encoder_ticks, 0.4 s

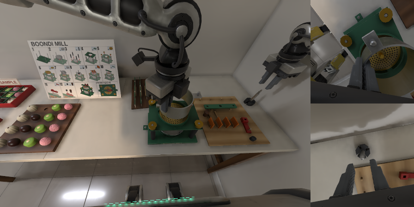R joints 96 66 -97 64 -95 90 -93, 476 -548 987, 0 -14 -99, -100 -2 0, 30. L joints 121 5 -104 105 -62 73 -45, 318 -49 1046, 0 0 -100, 68 -73 0, 3. Torso joints 424. Base. Camera 118 -5 1295, 66 -4 -75, -6 -100 0
3144,2798,948,2771,963,3070,984,30,3426,2107,866,3241,1347,2884,1531,3,424,0,0,2048

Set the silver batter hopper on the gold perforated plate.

3144,2798,948,2772,963,3069,986,30,3410,2100,850,3250,1323,2860,1544,0,425,0,0,2048
